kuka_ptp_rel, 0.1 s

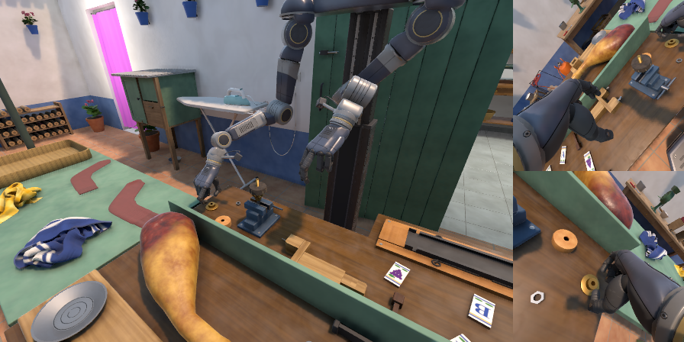R joints 51 15 -36 63 29 -42 -33, 504 -333 33, 0 0 -100, 100 7 0, 24, tips 16 20 106, 16 74 108, 6 44 74, -10 41 65, -22 39 59. L joints -93 43 99 112 -20 -71 -41, 426 57 231, 0 0 -100, -94 34 0, 79, tips 15 0 124, 24 -93 126, 6 -95 125, -10 -40 66, -21 -39 59. Torso joints 771. Base. Camera 996 284 555, -70 -55 -46, -60 80 -4

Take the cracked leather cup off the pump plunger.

R: PTP_REL {A1 0.27, A2 -0.18, A3 0.10, A4 1.62, A5 -0.57, A6 -1.42, A7 0.54}
R: GRIP(24.2)
L: PTP_REL {A1 0.09, A2 1.86, A3 -2.01, A4 -3.08, A5 -3.47, A6 2.30, A7 2.84}
L: GRIP(72.3)
